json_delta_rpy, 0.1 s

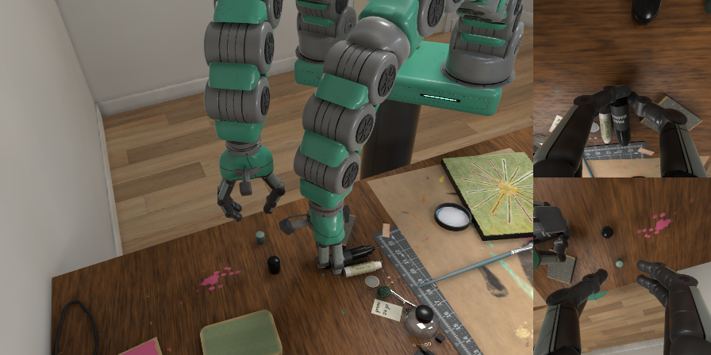R 750 -107 127, 0 0 -100, 50 -86 0, 40, tips 0 -29 145, 12 28 146, -12 28 146. L 736 33 25, 0 0 -100, -82 -58 0, 6, tips 0 14 144, 12 4 142, -12 -22 147. Camera 1246 208 710, -66 -37 -66, -43 90 -7

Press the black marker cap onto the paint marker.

{"left": {"position": {"x": -0.2, "y": 0.0, "z": 10.8}, "rotation": {"roll": -0.5, "pitch": -0.2, "yaw": 1.5}, "grip": 0.00}}
